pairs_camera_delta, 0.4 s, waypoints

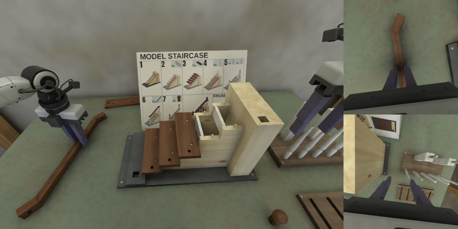R 352 34 388, 0 74 67, 100 -5 6, 68. L -340 100 573, 0 74 67, 99 8 -9, 21. Base. Head -5 42. Camera 1194, 0 -74 -67

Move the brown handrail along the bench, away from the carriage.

L: position x=-10 y=-12 z=-11 rotation rx=+0.0 ry=-1.3 rz=-1.2 grip=-21
